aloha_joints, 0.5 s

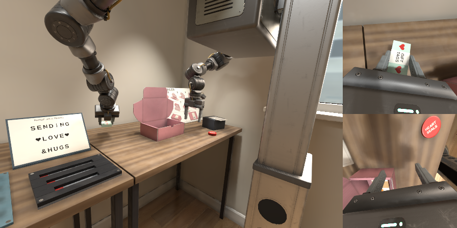R joints 65 39 -105 114 -67 -32 63, 373 -253 97, 4 0 -100, -99 -14 -4, 80. L joints 69 20 -123 71 -7 -27 -70, 663 143 76, 63 -24 -74, -38 -92 -3, 49. Torso joints 916. Base. Camera -147 540 299, 65 -74 -19, -75 -66 5
[1.205, 0.346, -2.154, 1.243, -0.124, -0.478, -1.230, 0.44, 1.129, 0.689, -1.833, 1.994, -1.177, -0.566, 1.096, 0.73, 0.916, 0.000, 0.000, 0.000]

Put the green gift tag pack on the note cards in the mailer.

[1.263, 0.451, -2.178, 1.546, -0.129, -0.273, -1.681, 0.39, 1.035, 0.970, -1.933, 2.113, -0.965, -0.652, 0.174, 0.73, 0.915, 0.000, 0.000, 0.000]
